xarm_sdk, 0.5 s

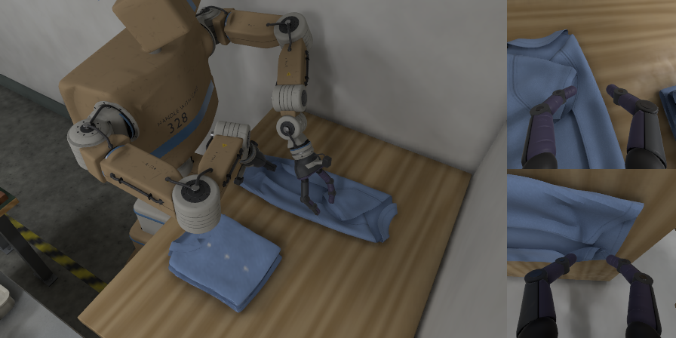R 304 31 859, 5 55 -84, -100 9 0, 46, tips 0 -31 146, 0 31 147. L 525 -46 867, 55 -34 -76, -38 -91 13, 46, tips 0 31 146, 0 -31 147. Base. Camera 622 -723 1744, -28 61 -74, 92 39 -2
right.set_servo_cartesian([304.2, 31.3, 859.1, 179.9, 33.2, -95.2])
right.set_gripper_position(308)
right.move_thumb(0.0, -31.4, 145.8)
right.move_index(0.0, 30.9, 146.8)
left.set_servo_cartesian([524.7, -45.7, 866.7, 170.4, -39.4, -16.6])
left.set_gripper_position(307)
left.move_thumb(0.0, 31.3, 146.1)
left.move_index(0.0, -30.8, 146.8)
base.move(0.0, 0.0, 0.0)

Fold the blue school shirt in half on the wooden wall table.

right.set_servo_cartesian([299.8, 23.5, 871.7, 179.7, 32.2, -95.3])
right.set_gripper_position(309)
right.move_index(0.0, 31.0, 146.8)
left.set_servo_cartesian([505.7, -25.2, 886.9, 165.3, -31.9, -3.0])
left.move_thumb(0.0, 31.4, 146.1)
left.move_index(0.0, -31.1, 146.8)
base.move(0.2, -0.1, 0.0)
